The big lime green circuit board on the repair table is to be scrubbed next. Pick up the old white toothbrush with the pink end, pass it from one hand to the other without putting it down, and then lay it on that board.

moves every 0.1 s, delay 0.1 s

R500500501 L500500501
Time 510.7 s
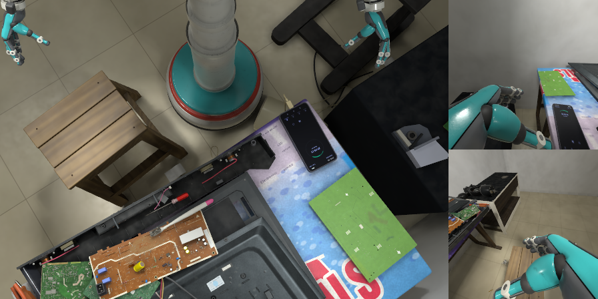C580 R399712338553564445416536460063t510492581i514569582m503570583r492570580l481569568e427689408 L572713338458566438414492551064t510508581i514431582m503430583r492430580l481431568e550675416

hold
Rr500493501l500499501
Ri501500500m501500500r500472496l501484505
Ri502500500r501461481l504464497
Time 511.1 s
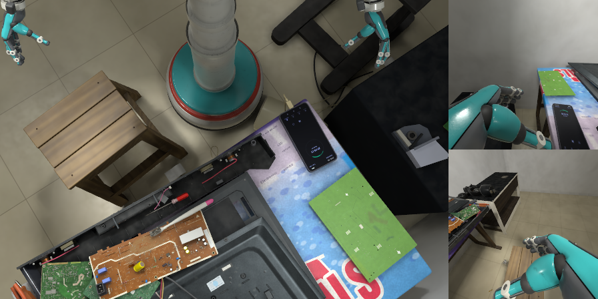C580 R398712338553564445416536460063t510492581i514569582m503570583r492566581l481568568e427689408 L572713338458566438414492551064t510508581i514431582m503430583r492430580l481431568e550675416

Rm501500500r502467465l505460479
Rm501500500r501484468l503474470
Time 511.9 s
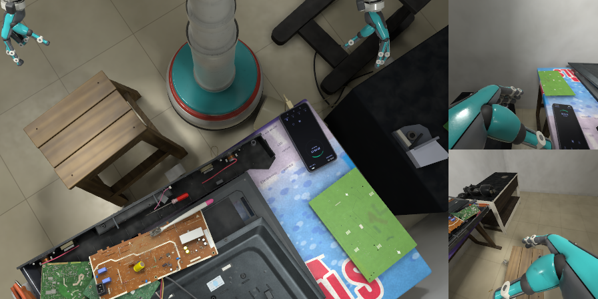C580 R398712338553564445416536460063t510492581i516569582m504570583r494526544l486525541e427689408 L572713338458566438414492551064t510508581i514431582m503430583r492431581l481432568e550675416

Rl500500499 Li502500500r501542478l504536497
Lm501500500r502534465l505540479
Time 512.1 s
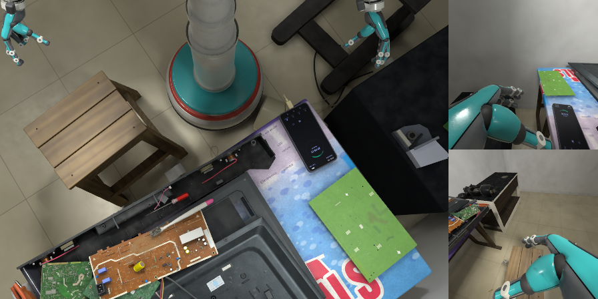C580 R398712338553564445416536460063t510492581i516569582m504570583r494526544l486525540e427689408 L572713338458566438414492551064t510508581i515431582m503430583r492459575l483449572e550675416

Lr501515472l503526470
Lr500502486l501507477
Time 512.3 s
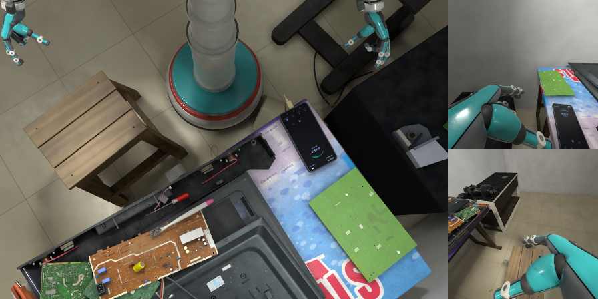C580 R398712338553564445416536460063t510492581i516569582m504570583r494526544l486525540e427689408 L572713338458566438414492551064t510508581i516431582m504430583r493474550l486475551e550675416

Lr500500497l500500490
Rt500501500i500499500m500499500 Lt500499500i500501500m500501500r500500496l500499495
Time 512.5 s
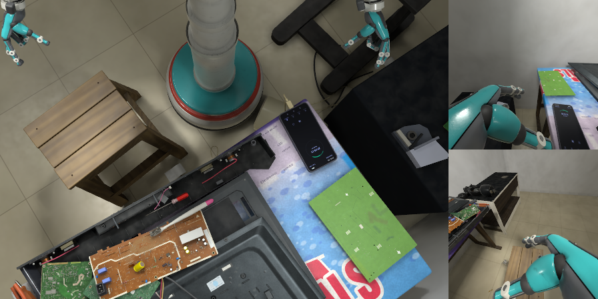C580 R398712338553564445416536460063t510492581i516569582m504570583r494526544l486525540e427689408 L572713338458566438414492551064t510508581i516431582m504430583r493474547l486474542e550675416

R503496498499498501500t500514501i500486501m500488500 L499498499498501499500t500493501i500507501m500511500
R508492493498496504500t500514501 L497496496496503498500t500493501
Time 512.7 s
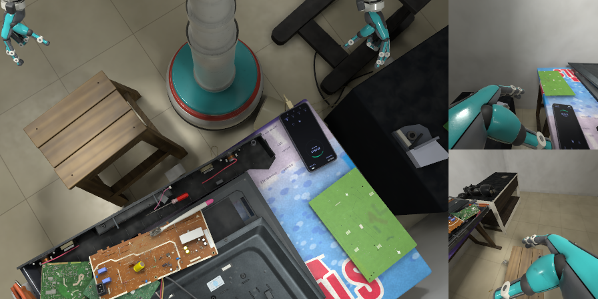C580 R399711338554564445416535459060t510496582i516565583m504567583r494526544l486525540e427689407 L571713338458566438414493551063t510506582i516433583m504433583r493474544l486474540e551675416

R515484485496492507500t500512500i500488500m500488500 L493493492493506496500t500494500i500506500m500505500
R524476477493488511500t500510500i500490500m500488500 L490489487489509493500t500495500i500504500m500503500
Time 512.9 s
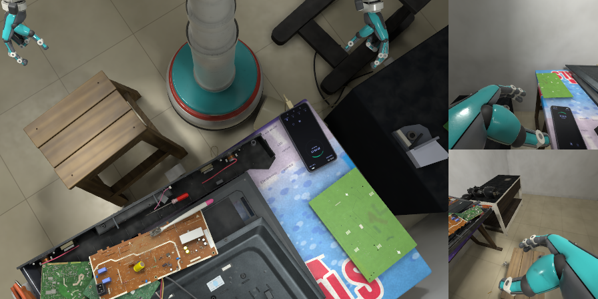C580 R402708335553565446417530454041t510505582i516556583m504558583r494526544l486525540e427689406 L570712336457564437417498555052t510501582i516438583m504440583r493474544l486474539e552674416

R530469471491484514500t500506500i500498500m500496500 L486486483485512491500t500496500i500504500
R534465467491482516500t502523495i499489498m500488497r500500499l500500499 L484485481483514490500t500492500i500503500m500505499
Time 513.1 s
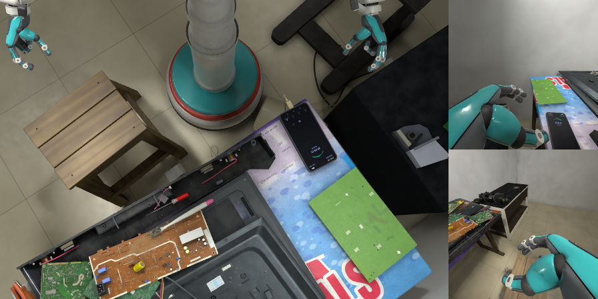C580 R408702329552567448420518443031t510510582i516551583m504552583r494526544l486525540e427689404 L567709333455560434422510562048t510498582i516440583m504441583r493474544l486474539e556672415

R536464465490481517500t500506499i499495499m500497499r500501500 L484483479482515489500t501477497i499511500m500512498r500500498l501500498
R536464465490481517500t502521493i499486497m500488497r500501499 L483482479482515488500t500490500i500505500m500505500r500500499l501500500
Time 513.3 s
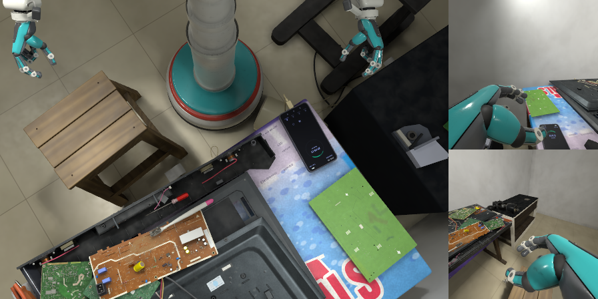C580 R416695321551571450427504431014t511522580i515546582m504547581r494526543l486525539e426689399 L564705328453556431430524568036t510490582i516444583m504446582r493474543l486474539e563668411

R536463465490481517500t499492502i500502501m500501502r500501500 L482481479483515488500t500506500i500498500m500496501r500500501
R535463466490481517500m500502501l500500501 L481479480483515488500r500500501l500500501
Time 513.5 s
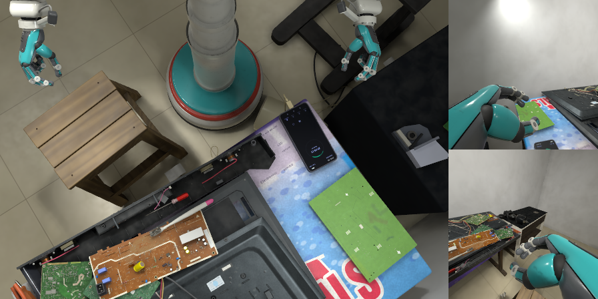C580 R423687313548573452438490422005t511527579i515541581m504543581r494527543l486525539e424688391 L560701323450551430441539571030t510486582i516446583m504447582r493474543l486474539e568666406

R535463466489481516500r500500501 L482478480483515487500
R535463466489481516500 L482478479484515486500
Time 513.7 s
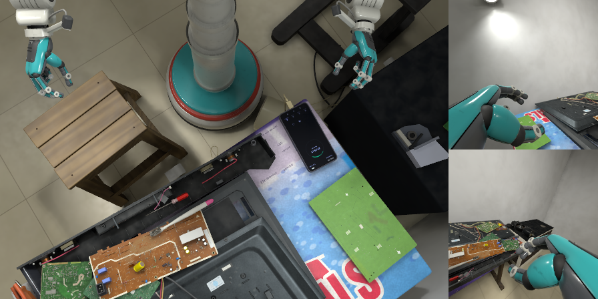C580 R431679306546576453451477416021t510516582i515547583m504547582r494527543l486525539e423686383 L556697318447548430453553571043t510495582i516442583m504442583r493474544l486474539e570665401

R536463466490480517500 L482476478485515486500
R536464466490480517500 L482475479485515485500t500501500
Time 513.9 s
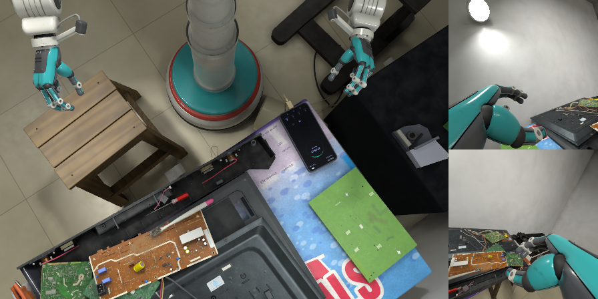C580 R439671298543578454468466412023t510514582i515547583m504548582r494527544l486525540e423682374 L552692313444546431467565569044t510496582i516442583m504442583r493474544l486474539e573665395

R535463466490481516500 L482473479485515485500
R535463466490481516500 L481471479486516484500
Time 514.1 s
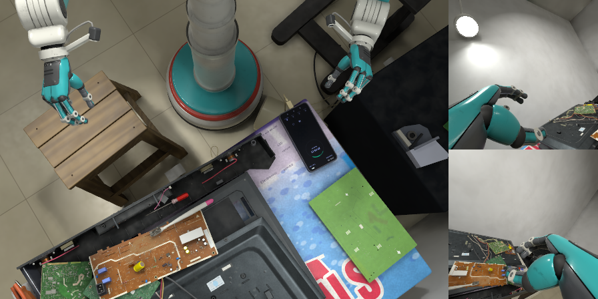C580 R446664291539580454485456411023t510514582i515547583m504548582r494527544l486525540e424676364 L548687309442545432483575564045t510496582i516442583m504442583r493474544l486474539e575663389

R535463466490481517500 L481470479487516484500
R535463467490481517500 L482468480488516484500
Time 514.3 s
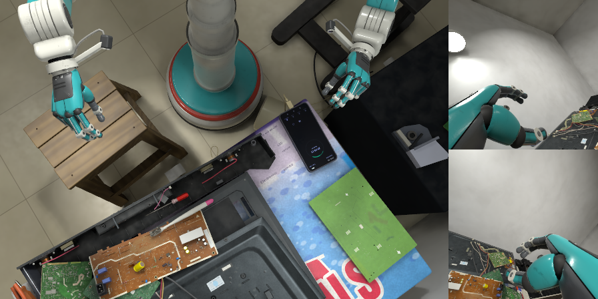C580 R454656283535581454504449414023t510514582i515547583m504548582r494527544l486525540e427669356 L544680304439546435500582558045t510496582i516442583m504442583r493474544l486474539e577659383

R534465469490481516500 L482465480490516483500
R532467471490482514500e523454473 L481462480491517483500
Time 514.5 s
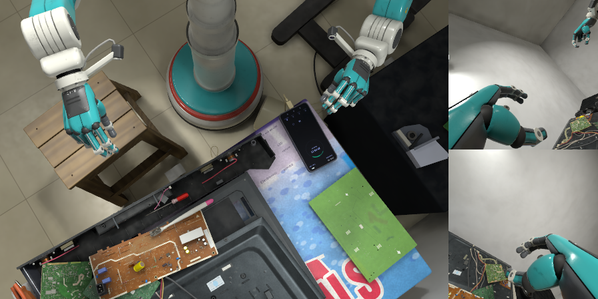C580 R461649276532582453522445419023t510514582i515547583m504548582r494527544l486525540e432660349 L541674299438549439517585550045t510497582i516442583m504442583r493474544l486474539e578653376

R525473477492486511500e521458481 L481459481492518483500
R516482485495491507500 L482456482494518483500
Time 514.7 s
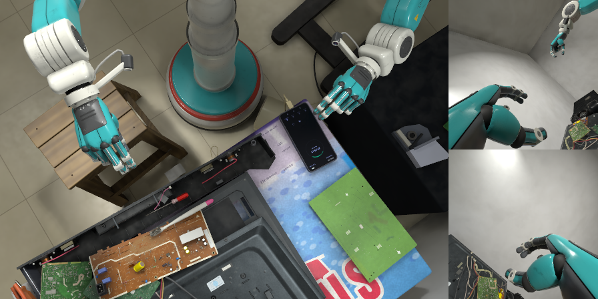C580 R467643270530582451536443426023t510514582i515547583m504548582r494527544l486525540e436651344 L537665294436553444534584542045t510497582i516442583m504442583r493474544l486474539e578646368

R508490493497495504500 L482453483496519484500
L483450483499520485500
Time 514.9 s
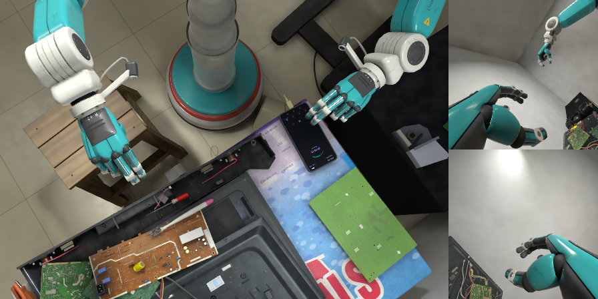C580 R470641268529582450541443429023t510514582i515547583m504548582r494527544l486525540e439647343 L533656290436560452549580534045t510497582i516442583m504442583r493474544l486474539e576637361

L485450485501520487500
R499500503 L486453487503518489500
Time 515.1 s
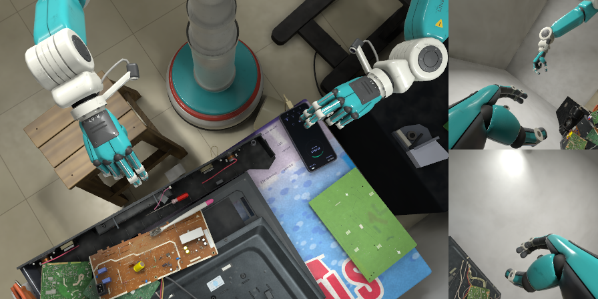C580 R470640267529582450541443429023t510514582i515547583m504548582r494527544l486525540e439647343 L530646286436566462561574526045t510497582i516442583m504442583r493474544l486474539e570626354

L488462491503515492500
L491474495502510495500
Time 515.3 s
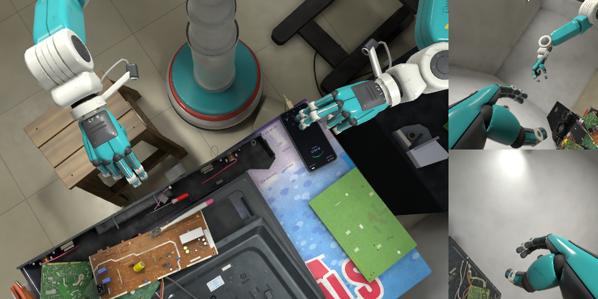C580 R469641267529582450541442429023t510514582i515547583m504548582r494527544l486525540e439647343 L528637284436572471569570521045t510497582i516442583m504442583r493474544l486474539e563620348

L495486499502506497500
L498494502
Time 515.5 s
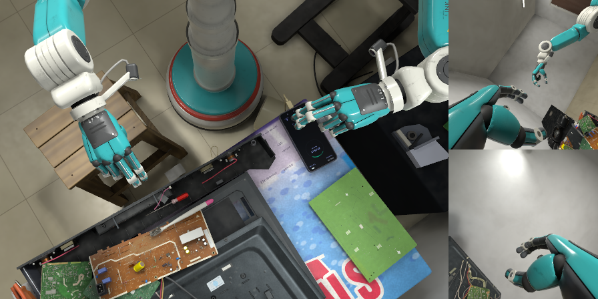C580 R470641267529582450541442429023t510514582i515547583m504548582r494527544l486525540e439647343 L527634283437574476572567518045t510497582i516442583m504442583r493474544l486474539e560619345

hold
hold
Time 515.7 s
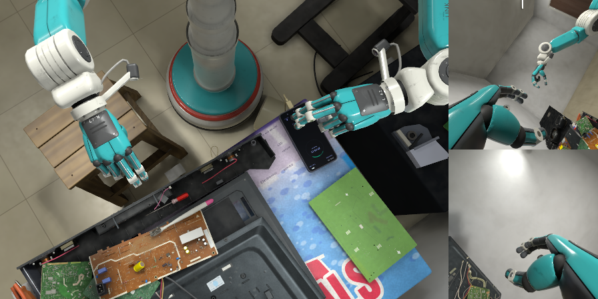C580 R470641267529582450541443429023t510514582i515547583m504548582r494527544l486525540e439647343 L527634283437574476572567518045t510497582i516442583m504442583r493474544l486474539e560619345

hold
hold
hold
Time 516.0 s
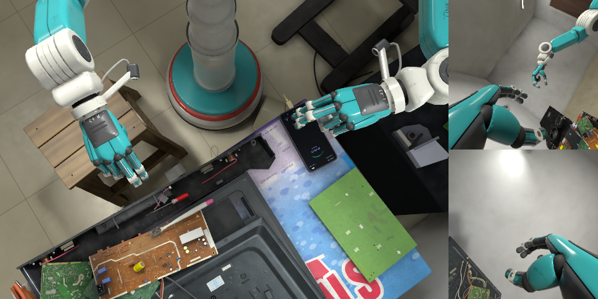C580 R470641267529582450541443429023t510514582i515547583m504548582r494527544l486525540e439647343 L527634283437574476572567518045t510497582i516442583m504442583r493474544l486474539e560619345

R498499505 L498499505
L497499505
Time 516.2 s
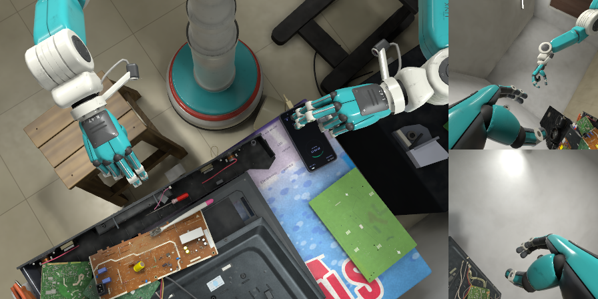C580 R469641268529582450541443429023t510514582i515547583m504548582r494527544l486525540e439647343 L527634283437574476572567518045t510497582i516442583m504442583r493474544l486474539e560619345

hold
hold
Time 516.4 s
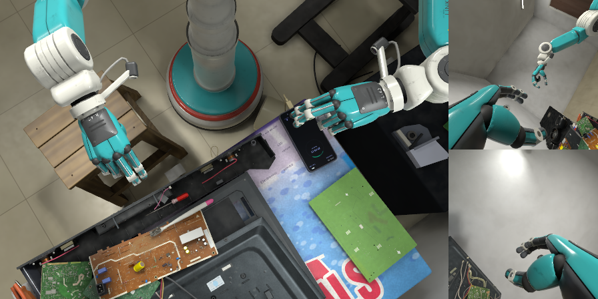C580 R469640268529582450541443429023t510514582i515547583m504548582r494527544l486525540e438647343 L526634283437574476572567518045t510497582i516442583m504442583r493474544l486474539e560618345

L499499503
hold
R499500503 L499500503
R499502503 L499503503
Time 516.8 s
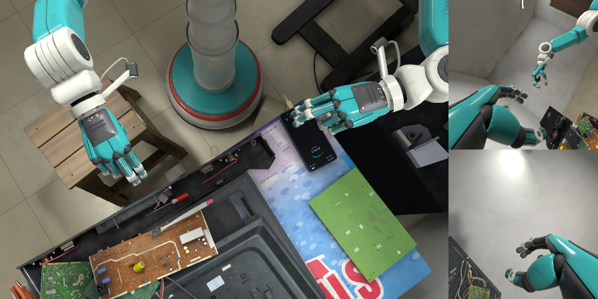C580 R469641268529582450541443429023t510514582i515547583m504548582r494527544l486525540e438647343 L526634283437574476572567518045t510497582i516442583m504442583r493474544l486474539e560618345

R499506503e503506499 L499506503e499509497
R499510503e504510498 L499509503e498514497
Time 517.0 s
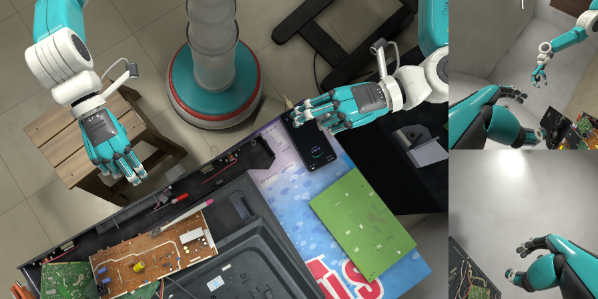C580 R469642268529582450541442429023t510514582i515547583m504548582r494527544l486525540e438648343 L526635283437574476572567518045t510497582i516442583m504442583r493474544l486474539e561620346

R500513503e503514498 L499512502e497516496
R499515503e503516498 L498515502e497517496
